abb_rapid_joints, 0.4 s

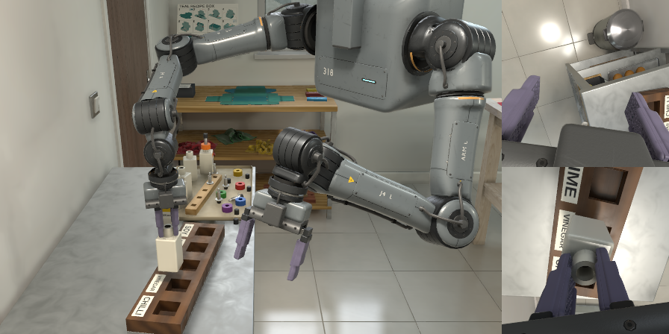R joints 79 30 -101 85 -73 -8 76, 500 -171 1039, -1 0 -100, -93 36 1, 24. L joints 13 17 -24 118 40 -110 20, 489 220 1142, 33 1 -94, 50 -85 16, 94. Torso joints 638. Camera 967 874 1640, -52 -77 -36, -82 57 -1
T_ROB_R: MoveAbsJ [78.8,29.9,-101.3,85.4,-72.6,-7.9,76.2], vmax, fine, tool0;
T_ROB_R: g_MoveTo 24.3;
T_ROB_L: MoveAbsJ [13.0,17.4,-23.8,118.1,40.0,-109.8,19.6], vmax, fine, tool0;
T_ROB_L: g_MoveTo 94.0;
Set_torso [637.8];

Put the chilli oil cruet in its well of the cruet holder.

T_ROB_R: MoveAbsJ [77.5,12.4,-101.4,62.8,-72.0,-4.4,71.8], vmax, fine, tool0;
T_ROB_R: g_MoveTo 0.0;
T_ROB_L: MoveAbsJ [13.0,17.3,-23.7,118.1,40.1,-109.7,19.5], vmax, fine, tool0;
